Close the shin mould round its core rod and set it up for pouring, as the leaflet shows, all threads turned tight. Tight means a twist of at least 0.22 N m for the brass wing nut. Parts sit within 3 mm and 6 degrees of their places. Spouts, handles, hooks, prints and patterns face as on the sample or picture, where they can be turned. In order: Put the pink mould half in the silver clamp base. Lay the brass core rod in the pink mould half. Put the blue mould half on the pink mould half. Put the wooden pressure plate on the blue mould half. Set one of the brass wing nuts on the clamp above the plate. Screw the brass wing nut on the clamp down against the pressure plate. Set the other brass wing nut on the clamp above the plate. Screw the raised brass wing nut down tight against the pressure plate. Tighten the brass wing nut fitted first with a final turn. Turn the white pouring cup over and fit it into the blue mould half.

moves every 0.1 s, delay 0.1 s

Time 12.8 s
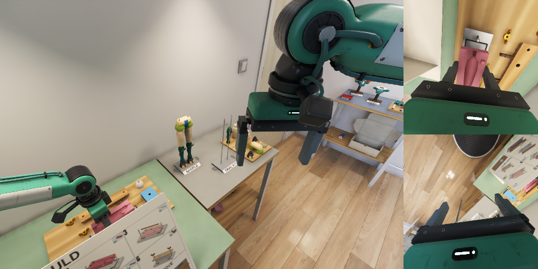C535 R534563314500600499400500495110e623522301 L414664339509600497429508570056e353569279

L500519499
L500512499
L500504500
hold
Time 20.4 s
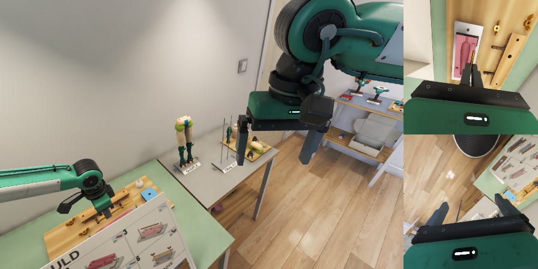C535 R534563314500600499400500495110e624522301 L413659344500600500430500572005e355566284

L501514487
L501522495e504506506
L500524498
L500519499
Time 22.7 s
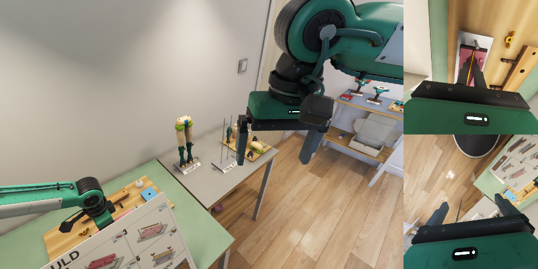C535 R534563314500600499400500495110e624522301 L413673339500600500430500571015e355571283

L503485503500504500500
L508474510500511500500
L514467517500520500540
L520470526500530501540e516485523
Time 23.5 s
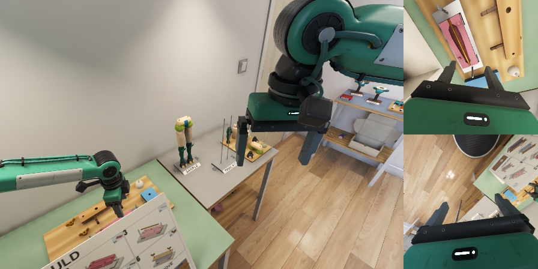C535 R534563314500600499400500495110e623522301 L425659355500600500487500599068e363566294

Re500501501 L528499535501542500500e534502531
L528502535501542500500e536505529
L526508534501539500500e535512526
L522514529501533500500e533514522
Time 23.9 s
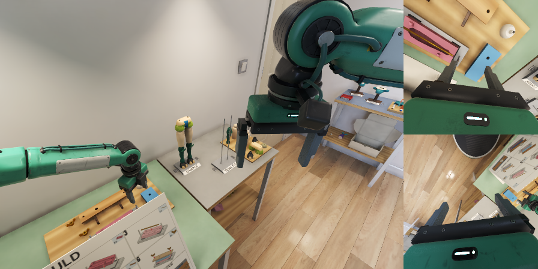C535 R534564314500600499400500495110e623523301 L436661370500600499545501589068e377568306

L516524521501525500500
L509526512501515500500
L504528504501507500500
L500521501501503500500
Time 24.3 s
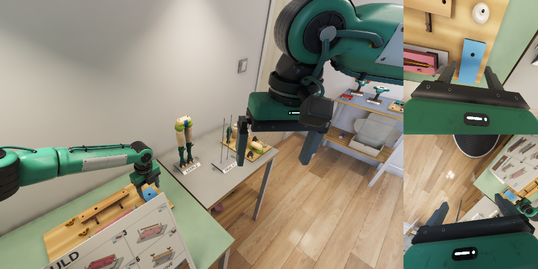C535 R534563313500600499400500495110e623522301 L442670378500600500570500571068e388574313

L500513500
hold
hold
hold
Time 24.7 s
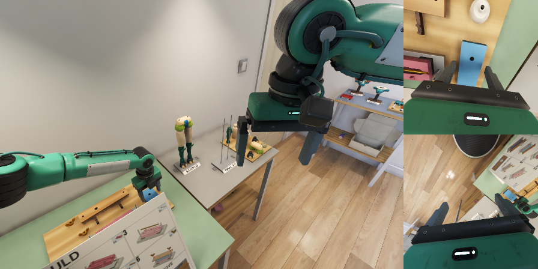C535 R534563313500600499400500495110e623522301 L442675379500600500571500570068e390578314

L499504499
L499509499
L499511499499500500500
L500509499
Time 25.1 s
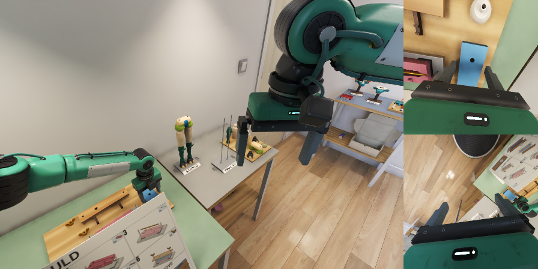C535 R534563313500600499400500495110e623522301 L442677379500600500571500570068e390579314

L500507499e507503503
L500505499
L500503499
hold
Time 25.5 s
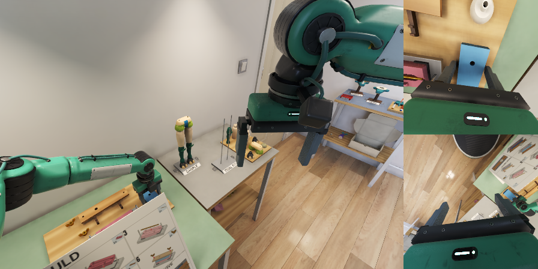C535 R534564313500600499400500495110e623522301 L441681379500600499571501570068e392581315

L500499499
L500498499500500500477
hold
L500499499
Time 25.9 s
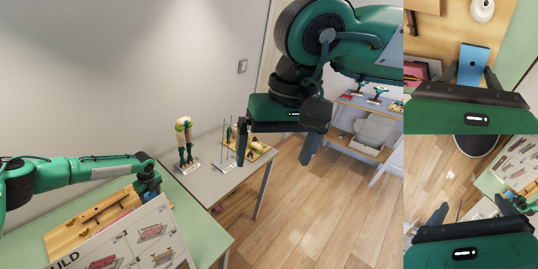C535 R534564313500600499400500495110e623522301 L442681379500600499571501570056e392581314

hold
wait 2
L500493499
L500485498501499500500
L497471496501496500500
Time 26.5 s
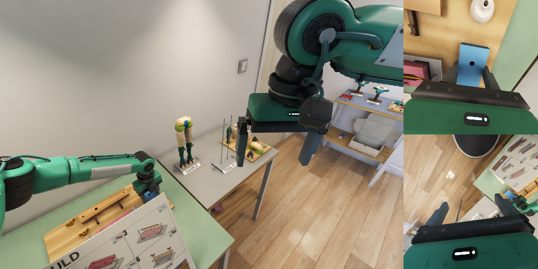C535 R534564313500600499400500495110e623522301 L442679378500600500571500571056e391579314

L494460491500491500500
L488455483499481500500e477474490
L483459475499472500500e472474485
L478471469499465500500e469481479
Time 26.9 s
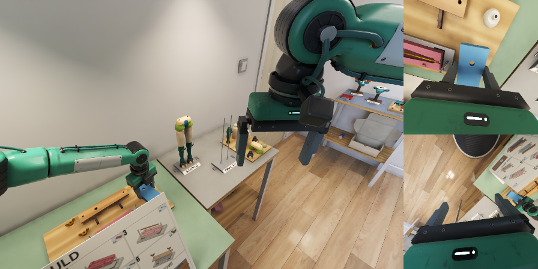C535 R534562313500600499400500496110e623522301 L437661373500600500551500586056e381568309

L476482465499460500500e468487476
L474492463500458500500e470494475
L474499463500458500500e470498473
L475498464500458499500e472497472
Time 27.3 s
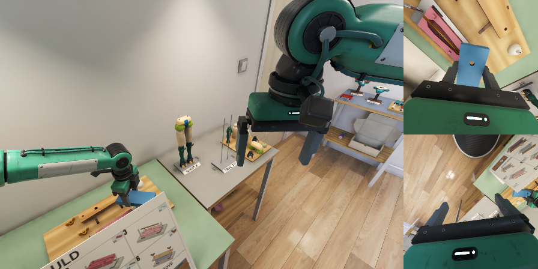C535 R534563314500600499400500495110e624522301 L427657358499600501495499600056e367565298

L475500463499458499500e474499472
L476498466499461500500
L479501469499465500500
L485506477500473500500
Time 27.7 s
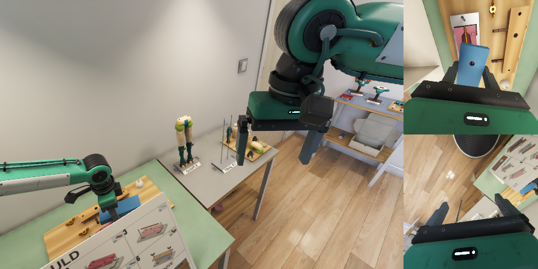C535 R534563314500600499400500495110e624522301 L419657346500600500448500585056e359564288

L490513485500482500500
L495520492500491500500
L498523497
L501519499
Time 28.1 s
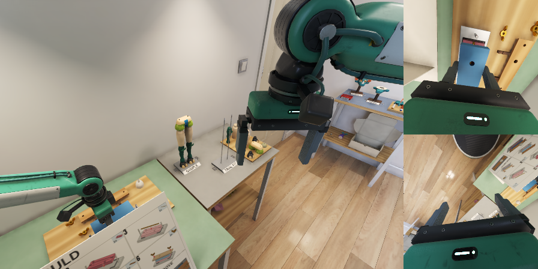C535 R534563314500600499400500495110e624522301 L415664341500600500430500571056e355567283

L501511499
L501504499
hold
hold
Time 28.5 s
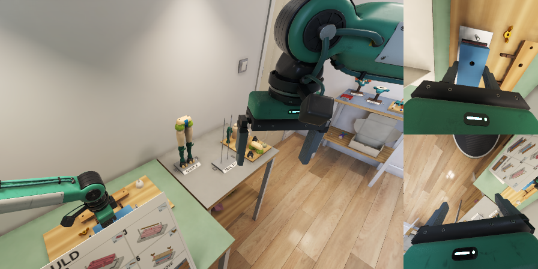C535 R534563314500600499400500495110e624522301 L415669340500600500430500571056e356570284

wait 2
L501499500
L501500500
L501501499
L501501499
L501502499
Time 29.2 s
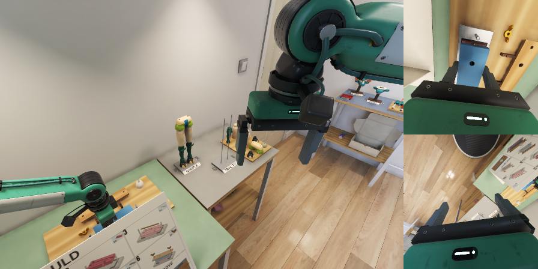C535 R534563314500600499400500495110e623522301 L415669341500600500430500571056e356570284

L500503499e503499504
L500504499
L501503500
L501505499
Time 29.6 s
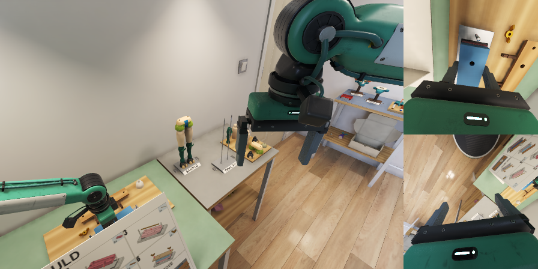C535 R534563314500600499400500495110e624522301 L415671341500600500430500571056e357570285

L500505499
L500504499
hold
hold
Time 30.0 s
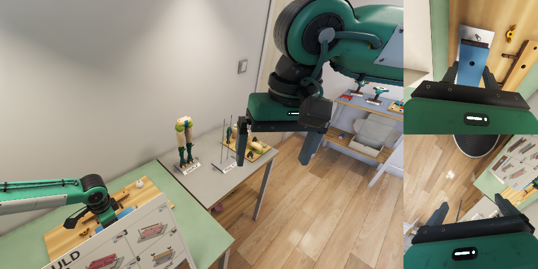C535 R534563314500600499400500495110e623522302 L415672341500600500430500571056e357571286

L500501499
L500500499500500500510
L500499499
hold
hold
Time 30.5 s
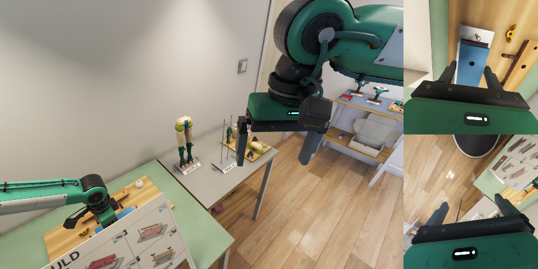C535 R534563314500600499400500495110e624522301 L415672341500600500430500571066e357571285

L500497499
L500493499
L501487499
L501481500
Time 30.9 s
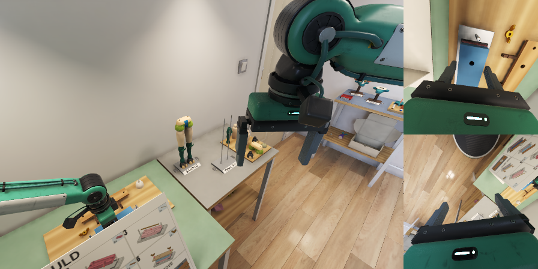C535 R534563314500600499400500495110e624522301 L415670341500600500430500571066e356570284

L499478501
L492484506
L484493513500500500494
L474499523
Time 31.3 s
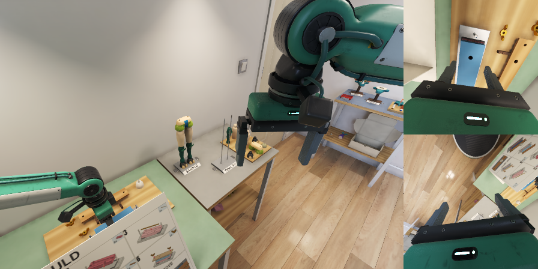C535 R534563314500600499400500495110e623522301 L414664342500600500430500571066e355568283

L466502530e504499506
L461507535
L460513536
L465520530
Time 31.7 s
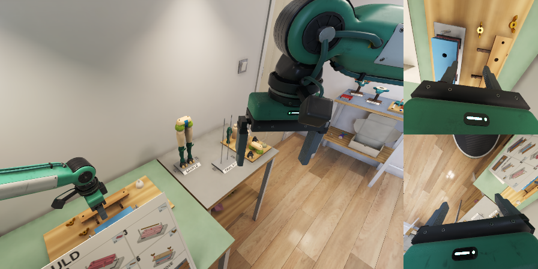C535 R534563314500600499400500495110e624522301 L400665353500600500430500571060e356567284

L474523523
L484519514
L493512506
L498504501
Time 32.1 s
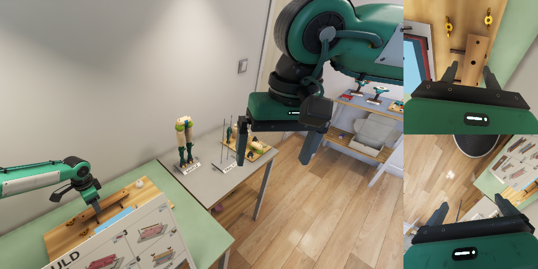C535 R534563314500600499400500495110e624522301 L388674364500600499430501571060e359573288

L500501499
hold
hold
L501502499
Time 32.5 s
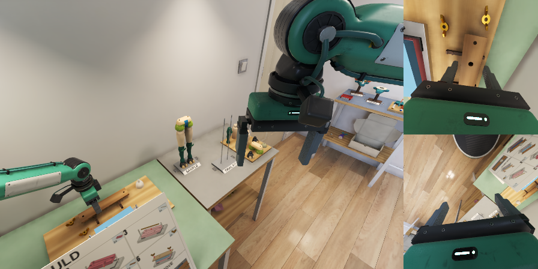C535 R534563314500600499400500495110e624522301 L388675364500600500430500571060e359574288

L501504498500500501500
L501505498
L501505499
L500505499
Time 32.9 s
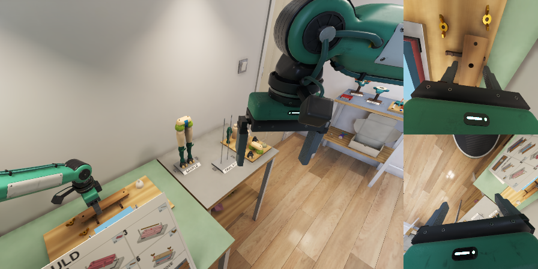C535 R534563314500600499400500495110e624522301 L388677364499600499430500571060e360575289

L501503499
L501501499
hold
L500499499500500500477
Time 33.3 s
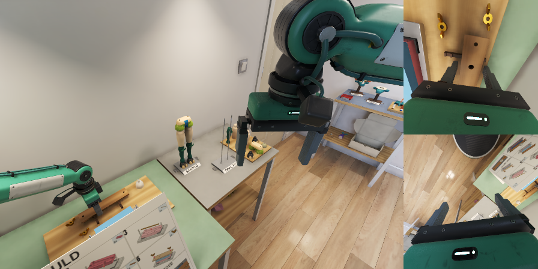C535 R534563314500600499400500495110e624522301 L388679364499600499430500571060e360576289

hold
hold
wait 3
L503492497e500494500
L506483494e497490498
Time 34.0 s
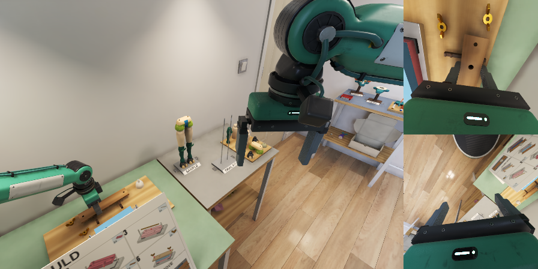C535 R534563314500600499400500495110e624522301 L388679364499600499430500571048e360576289

L514469486e492484492
L522460476e487481485
L532460466e487480484
L538471458
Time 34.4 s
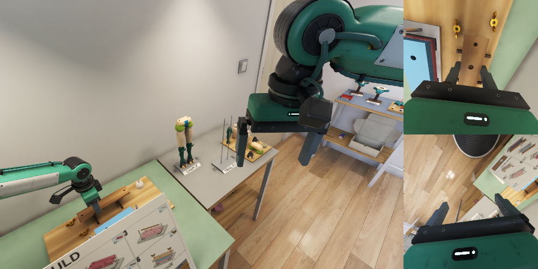C535 R534564314500600499400500495110e624523301 L394666357499600500430499571048e355568283

L539483458
L536493461
L526501471
L517505482
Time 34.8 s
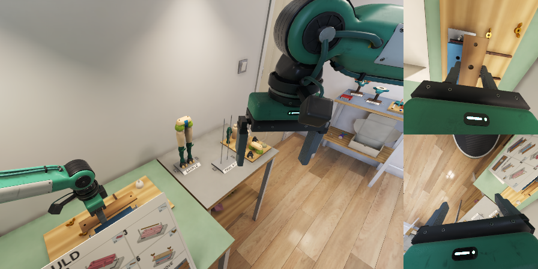C535 R534563314500600499400500495110e624522301 L408660343499600500430499571048e353566280

L508504491
hold
hold
hold
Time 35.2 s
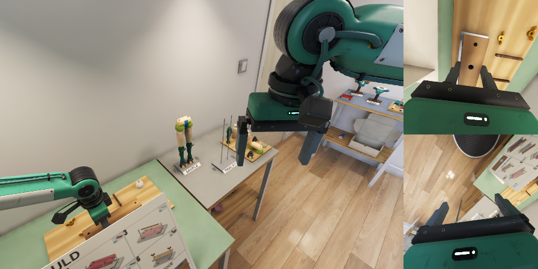C535 R534563314500600499400500495110e624522301 L413662338499600500430500571048e353567280

L500501499
L500502499
L500503500
L500502500
L501501499
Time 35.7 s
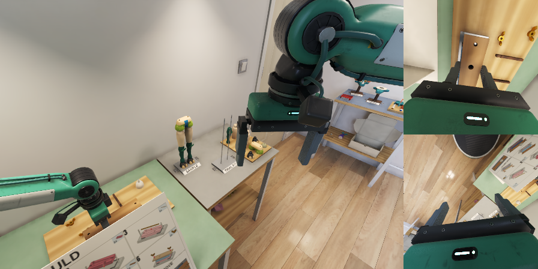C535 R534563314500600499400500495110e624522301 L412663338499600500430500571048e353567280

L502500497
L501500498
L499501500
L500502500
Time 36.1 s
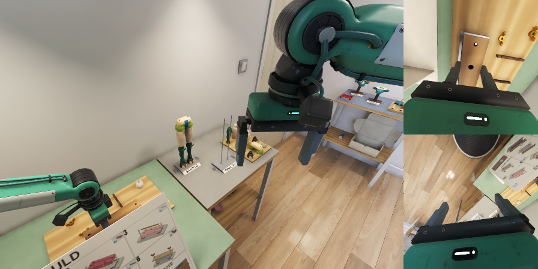C535 R534563314500600499400500495110e624522301 L413664338499600500430500571048e353567280

L501503499e503498505
L501502499e503500504
Le502499503
hold
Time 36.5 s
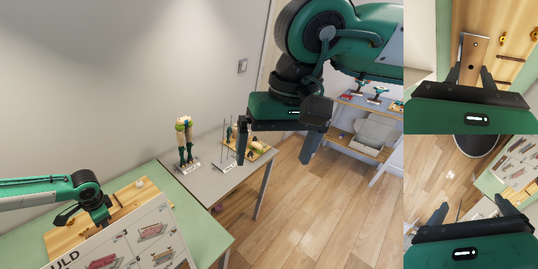C535 R534563314500600499400500495110e624522301 L412665338499600500430500571048e354567281

hold
L500499500496500499500
L500500500492500498500
L500501500493500498500
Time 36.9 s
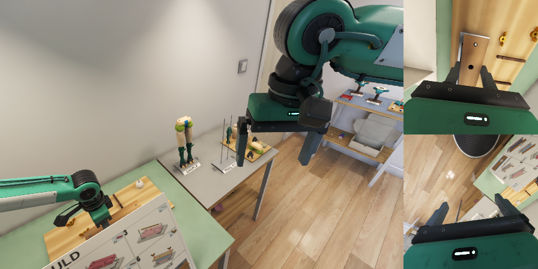C535 R534564314500600499400500495110e624522301 L412665338500600498430501571048e354567282

L501502501497500498500
L499502499
L498501498500500500500
L500501500
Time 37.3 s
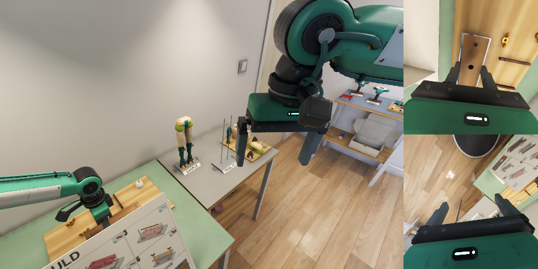C535 R534564314500600499400500495110e623522301 L412666338503600491430508571048e355568283

L501501501
L500501500
L498502498
L499502499501500501500
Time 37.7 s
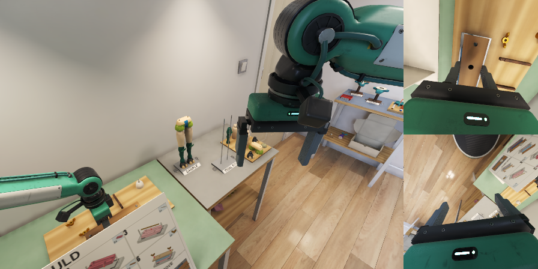C535 R534564314500600499400500495110e623522302 L412667339503600491430509571048e355568284

L500502500
L501502500503500503500
L501502499505500505500
L501501498504500504500
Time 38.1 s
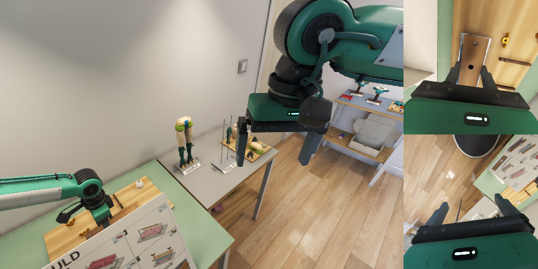C535 R534564314500600499400500495110e624522302 L412668339501600493430506571048e355569284

L501501498502500502500
hold
hold
L500500499
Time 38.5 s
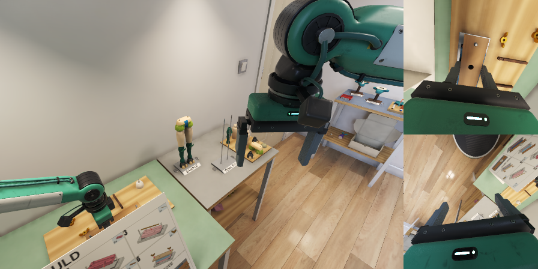C535 R534564314500600499400500495110e624522301 L412668338497600497430500571048e355569284

L500499499500500500511
hold
hold
hold
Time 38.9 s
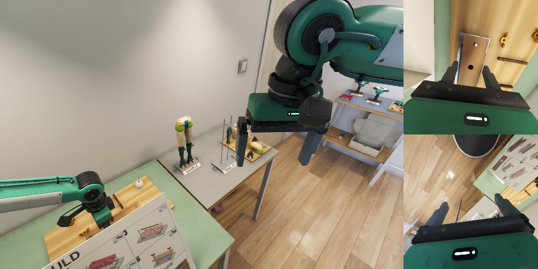C535 R534564314500600499400500495110e624522301 L412668338497600497430500571059e355569284

L501498499
L501493499
L499487499
L493480499
L485477500501499500470
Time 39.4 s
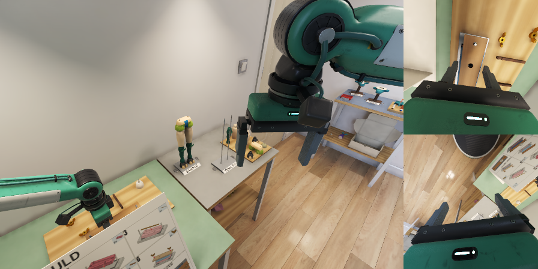C535 R534564314500600499400500495110e624522301 L412665338497600497430500571059e355568283

L472482501501497499500
L461491502501495499500e487495478
L456502502501495499500e488498478
L458509502502495499500e491502482
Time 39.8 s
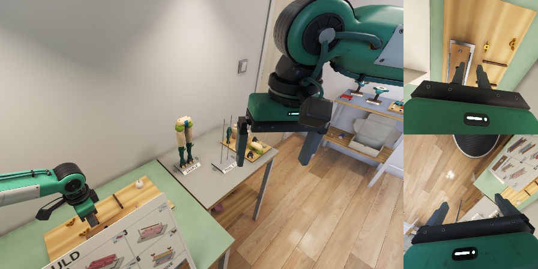C535 R534563314500600499400500495110e624522302 L399659339498600498427500568029e350565274

L468518502501496499500
L480524501
L491527500501499500500
L497526500
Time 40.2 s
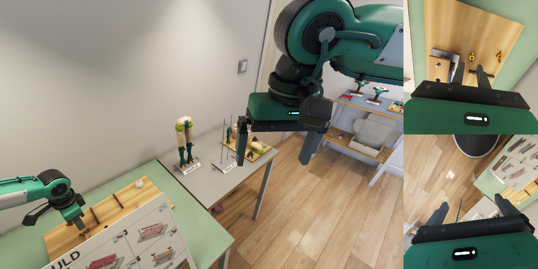C535 R534563314500600499400500495110e624522302 L387668340500600499424500565029e348567269

L500519499
L501511499
L502504499
hold
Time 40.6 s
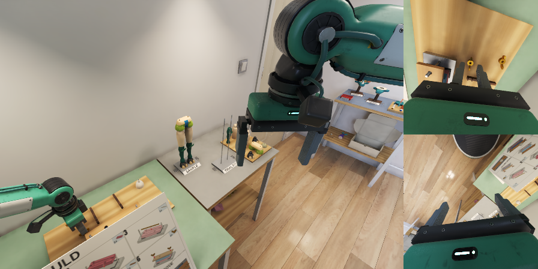C535 R534563314500600499400500495110e624522301 L387675340500600500423500564029e349570271

L501499499
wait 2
L500503499
L500508499500499500500
L501511499
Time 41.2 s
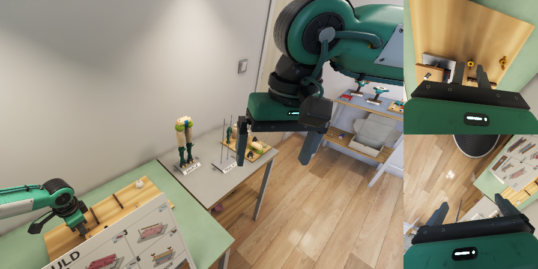C535 R534563314500600499400500495110e624522301 L387677339500600500423500564029e349571272

L501510500
L501508499
L501505499
L501502499
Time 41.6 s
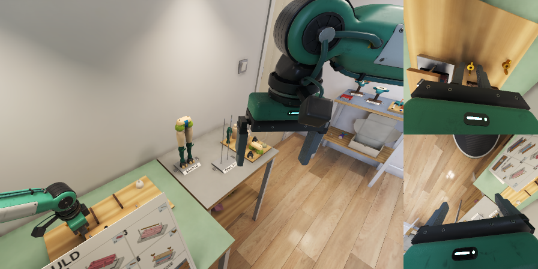C535 R534563314500600499400500495110e624522301 L387681339500600500423500563029e350572273

hold
hold
L500499499500500500480
hold
hold
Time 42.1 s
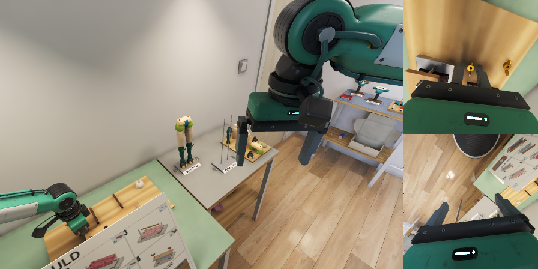C535 R534563314500600499400500495110e624522301 L387681339500600500423500564021e350573273

hold
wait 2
L501493499
L501486499e500494501
L502474499e497489496
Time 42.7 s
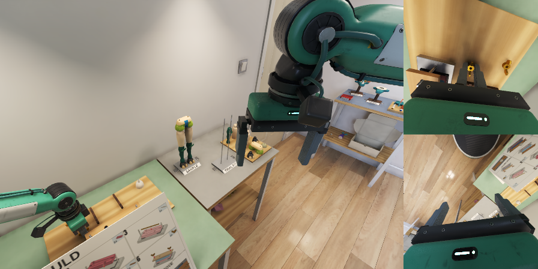C535 R534563314500600499400500495110e624522301 L387680339500600500423500563015e350573273

L503465498500498500500e495487492
L508461494500491500500e494488489
L515462489499484500500e495488491
L523471483499475500500
